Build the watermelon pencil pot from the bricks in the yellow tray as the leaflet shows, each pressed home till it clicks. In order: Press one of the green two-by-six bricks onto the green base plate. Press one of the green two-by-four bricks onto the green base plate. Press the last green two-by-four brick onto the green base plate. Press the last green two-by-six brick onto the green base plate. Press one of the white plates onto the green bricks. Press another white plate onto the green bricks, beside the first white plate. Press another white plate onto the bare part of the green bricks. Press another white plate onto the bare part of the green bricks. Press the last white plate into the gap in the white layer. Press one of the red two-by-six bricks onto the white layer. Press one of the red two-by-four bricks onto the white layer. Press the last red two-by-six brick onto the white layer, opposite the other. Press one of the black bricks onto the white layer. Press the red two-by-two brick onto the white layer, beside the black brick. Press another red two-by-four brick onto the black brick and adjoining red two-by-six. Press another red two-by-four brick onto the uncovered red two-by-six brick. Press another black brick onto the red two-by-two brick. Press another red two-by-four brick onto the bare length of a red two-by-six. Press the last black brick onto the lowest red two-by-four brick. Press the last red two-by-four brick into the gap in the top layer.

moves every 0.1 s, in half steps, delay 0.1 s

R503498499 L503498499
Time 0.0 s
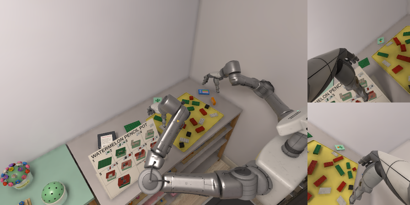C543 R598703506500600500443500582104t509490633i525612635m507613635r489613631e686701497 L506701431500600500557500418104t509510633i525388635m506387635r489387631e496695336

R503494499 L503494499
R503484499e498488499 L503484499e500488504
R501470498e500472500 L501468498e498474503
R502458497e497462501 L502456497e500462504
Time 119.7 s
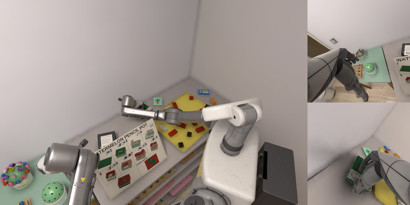C543 R465767512495600506564498577013t516530623i518571624m507547580r489543570e533723454 L412669333500600500591500458104t509510633i525388635m506387635r489387631e451662246

R511496497488500491500t501506500i501494500
R509496498491500494500t501506500i500494500
R504496499t501506500i500494500
R502498499t501506500i501494500
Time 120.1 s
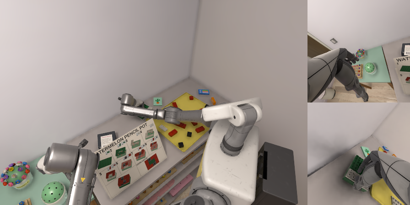C543 R467766512500600500564500577002t517537623i519564624m507547580r489543571e531721454 L412669333500600500591500458104t509510633i525388635m506387635r489387631e451662246

R502500499t501506500i501494500
R502504499t501506500i501494500
R502508499t500502499i500497499
R502514501t501506498i501494497m500500499r500501499e496494501
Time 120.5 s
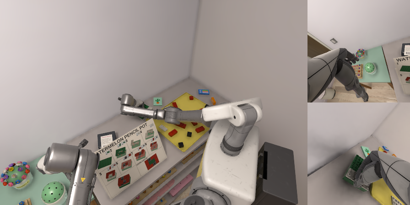C543 R467767512500600500564500577000t518544623i520558625m507547580r489543571e531721454 L412669333500600500591500458104t509510633i525388635m506387635r489387631e451662246

R502518501m500500496r500500497
R504522501r500500497
R504528501498500499500t501509497i501492496m500500497r500500497
R502532501t501510497i502490496m500500497r500500497
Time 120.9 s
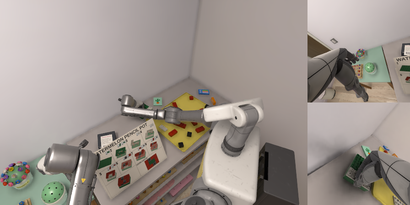C543 R467769512500600501564499577000t519545622i520556623m507547576r489543568e531721455 L412669333500600500591500458104t509510633i525388635m506387635r489387631e451662247

R502532501t501510497m500500497r500500497
R502532499t501510497m500500497r500500497
R502534501t501509498m500500497r500501497
Rt501509498i500491497m500500497r500501497
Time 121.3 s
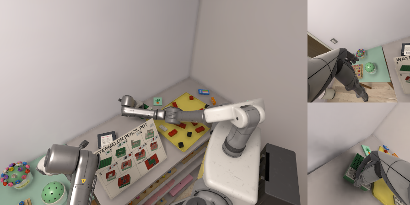C543 R467769512500600501564499577000t519546620i521555622m507547573r489544564e530720454 L412669333500600500591500458104t509510633i525388635m506387635r489387631e451662247

Rt501509498m500500497
R502534501t501509498m500501497r500501498
R502534499t501509498
Rt501510498m500501498r500501499
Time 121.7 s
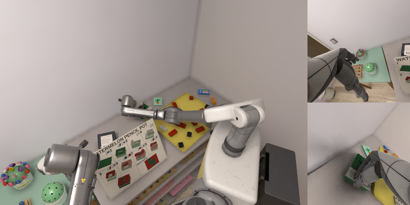C543 R467769512500600501564499577000t519545620i520555622m507548569r489545561e530720454 L412669333500600500591500458104t509510633i525388635m506387635r489387631e451662247

Rt501510498m500501499r500502499
R502532499t501509498
R502518499t500505500i501496499m500500502r500500502
R502504499t500500501i500501501m500499507r500497507
R502494499t499492502i499509502m500497509r500498506
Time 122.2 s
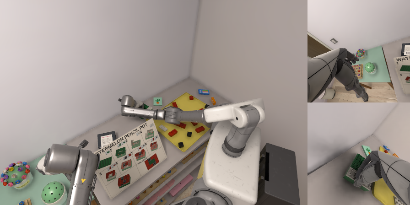C543 R467769512500600501564499577000t519545621i520555622m507549568r489547561e530721454 L412669333500600500591500458104t509510633i525388635m506387635r489387631e451662247

R504486501t498488501i498512501m500499509r500498508
R506476500t498485501i498515501
R510468501500496500500t498487500i498514500
R526468505500486500500t498489500i498511500m499500502
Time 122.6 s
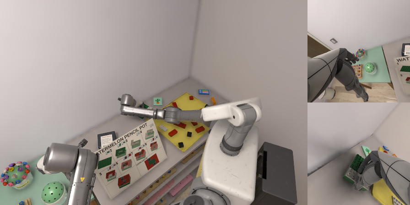C543 R466767512500600500564500577007t517534622i518568623m507547578r489543570e531721455 L411669334500600500591500458104t509510633i525388635m506387635r489387631e451662247

R545472512500476500500t499491500i499508500
R556484515500470500500m500500501
R562496516500466500500
R564502517498464499500e594520535
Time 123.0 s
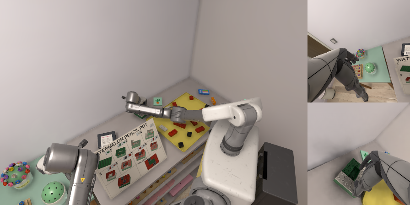C543 R474761514500600501550499586025t515522622i517580624m506547580r489543571e544726460 L412669333500600500591500458104t509510633i525388635m506387635r489387631e451662246

R562500516498464499500
R562500516500464500500
R562502516500464500500
R564502517499464502500
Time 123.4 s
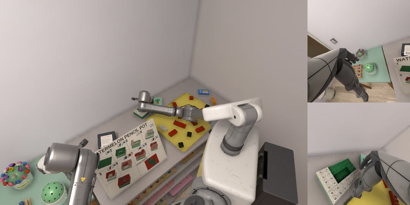C543 R488762518500600501525499597027t515521622i517581624m507547580r489543571e565730467 L412669334500600500591500458104t509510633i525388635m506387635r489387631e451662247

R564500517499464502500
R562500516498464499500
R562500516498464499500
R562500516500464500500
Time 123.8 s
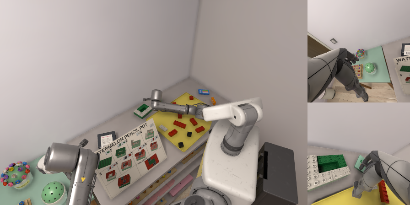C543 R501762521500600500497500600027t515521622i517581624m507547580r489543571e586729471 L412669334500600500591500458104t509510633i525388635m506387635r489387631e451662247

R564500515500464500500e594470512
R564500517499464502500
R562502516499464502500
R557510513500466500500
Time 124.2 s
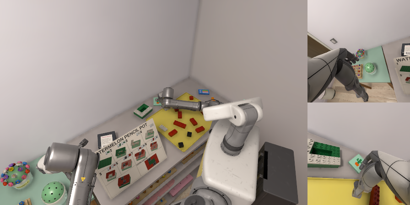C543 R515762525500600500469500595027t515521622i517581624m507547580r489543571e608723474 L412669334500600500591500458104t509510633i525388635m506387635r489387631e451662247

R548518513500472500500
R533522509499482502500
R516524502
R506514500500498500500
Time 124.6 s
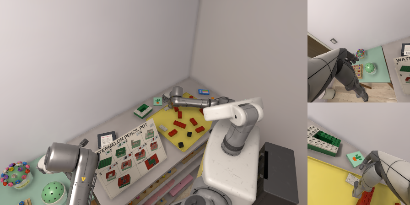C543 R525766528500600500450500587027t515521622i517581624m507547580r489543571e621718473 L412669334500600500591500458104t509510633i525388635m506387635r489387631e451662247

hold
R501498498
hold
hold
R506500493
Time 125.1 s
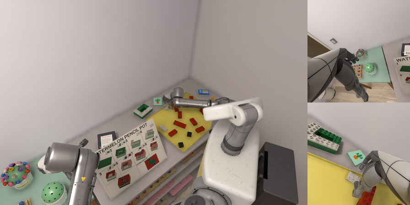C543 R525768528500600500449500586027t515521622i517581624m507547580r489543571e621719472 L412669334500600500591500458104t509510633i525388635m506387635r489387631e451662247

R511504488
R518510480
R523514475
R518512478
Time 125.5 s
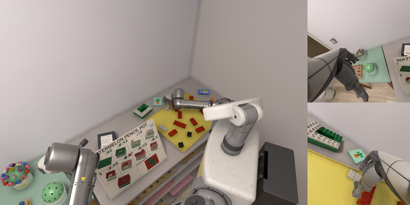C543 R528770526500600500449500586027t515521622i517581624m507547580r489543571e624719471 L412669334500600500591500458104t509510633i525388635m506387635r489387631e451662247

R512510485500498500500
R506510491
R503514497
R502512499
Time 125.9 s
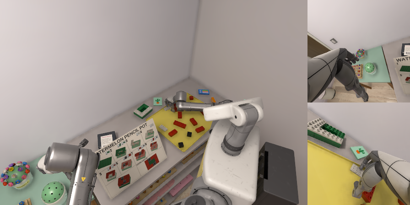C543 R530773523500600500448500586027t515521622i517581624m507547580r489543571e627721468 L412669334500600500591500458104t509510633i525388635m506387635r489387631e451662247

R502508499
R502504499
hold
R504502491
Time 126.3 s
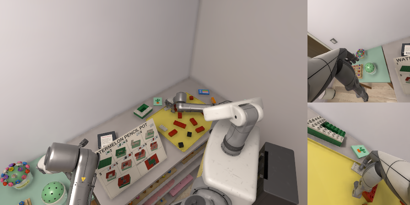C543 R530774523500600501448499586026t515521622i517580623m507547580r489543571e627722467 L412669334500600500591500458104t509510633i525388635m506387635r489387631e451662247

R508502484
R511500480
R513500481
R513500481
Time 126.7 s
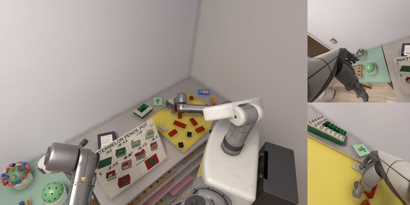C543 R532775520500600501448499586027t515521622i517582623m507547580r489543571e628722466 L412669334500600500591500458104t509510633i525388635m506387635r489387631e451662247

R512500478i500498500
R512500478e511496497
R511500482
R507500487
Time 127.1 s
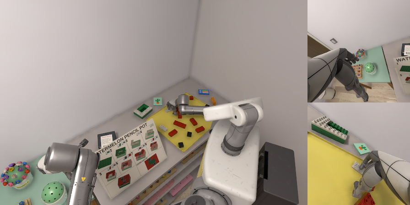C543 R534775516500600501449499586027t515521622i517581623m507547580r489543571e632722464 L412669334500600500591500458104t509510633i525388635m506387635r489387631e451662247

R503498495
R502492499i500498500
R501484498
R501480498
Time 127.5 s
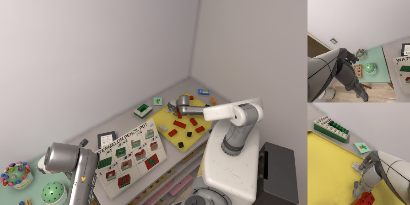C543 R535774515500600500448500586026t515521622i517580623m507547580r489543571e633721464 L412669334500600500591500458104t509510633i525388635m506387635r489387631e451662247

R500480500i500501500
R497484505
R493488511
R487490519
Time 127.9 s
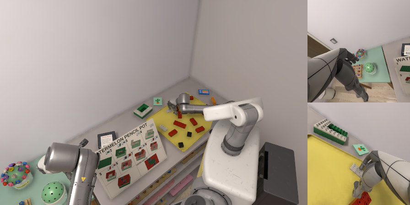C543 R535771515500600500448500586026t515521622i517580623m507547580r489543571e633720465 L412669334500600500591500458104t509510633i525388635m506387635r489387631e451662247

R481488526
R482488522
R488490513
R497494505
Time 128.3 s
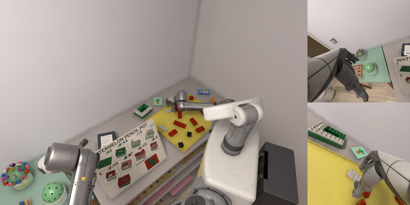C543 R531769520500600500448500586027t515521622i517580623m507547580r489543571e629719469 L412669334500600500591500458104t509510633i525388635m506387635r489387631e451662247

hold
hold
hold
R501498498
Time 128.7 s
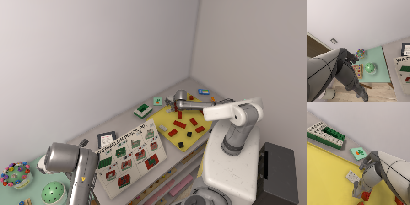C543 R530768521500600500448500586027t515521622i517580623m507547580r489543571e628719469 L412669334500600500591500458104t509510633i525388635m506387635r489387631e451662247

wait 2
R501502498500506500500
R500508500500510500500
R500516500500514500500
R500524500500516500500t500501500i500498500
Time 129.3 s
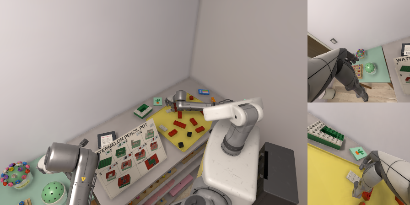C543 R530769521500600500452500588027t515521622i517580623m507547580r489543571e627720469 L412669334500600500591500458104t509510633i525388635m506387635r489387631e451662247

R500526500500510500500t501505500i501495500
R501524498
R502514499t501504500i501495500
R502502499t501504500i500495500
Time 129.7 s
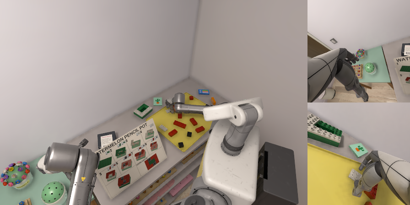C543 R530775521500600500459500591021t515525622i517576623m507547580r489543571e624725466 L412669334500600500591500458104t509510633i525388635m506387635r489387631e451662247

Rt501504500i500495500
R501498498t500504500i500495500
Rt501504500i501495500
R501496498t500501500i500499500
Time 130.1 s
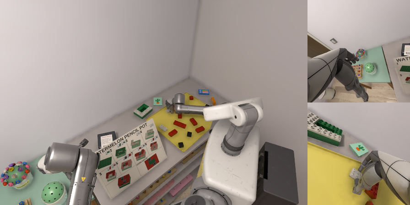C543 R530776521500600500458500591014t516529622i518571624m507547580r489543571e624725466 L412669334500600500591500458104t509510633i525388635m506387635r489387631e451662247

R501488498t500504499i500496498m500500499r500500499
R501474498500502500500t500508498i501493497m500500496r500500497
R496452501500506500500t501510497i502491496
R485436502500510500500t501510497m500500496r500500497e479484525
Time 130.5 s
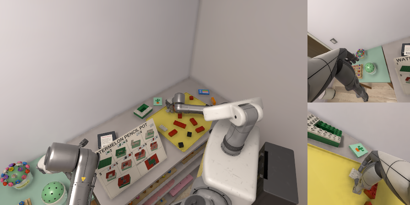C543 R530773521500600500459500591013t516529622i518570624m507547579r489543570e624724467 L412669334500600500591500458104t509510633i525388635m506387635r489387631e451662247

R467450506500520500500t501511497i502490496m500500497r500500497e450498524
R452472508500530500500t501511497i501490496m500500497r500500497e421518517
R446488511501536498500t501511497m500500497r500500497e408524511
R446494509501536498500
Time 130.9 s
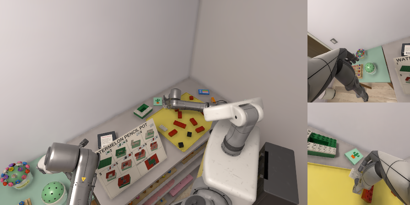C543 R523763523499600500473500596013t516529622i518570624m507547574r489543566e615724471 L412669334500600500591500458104t509510633i525388635m506387635r489387631e451662247

R446494509502536501500t501511497m500500497r500501497
R446492509502536501500
R446492509500534500500t501511497m500500497r500501498
R446494509500534500500
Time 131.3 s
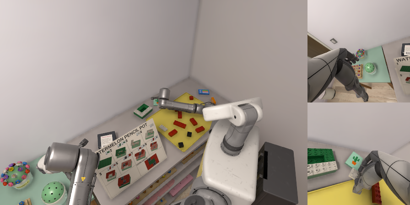C543 R511763525500600500501500600013t516529622i518570624m507547571r489544562e594729471 L412669334500600500591500458104t509510633i525388635m506387635r489387631e451662247

R446494509502534499500t501511497m500501498r500501499
R446494509502536499500
R446494509500536500500
R446494509500534500500t501511497m500501499r500501499
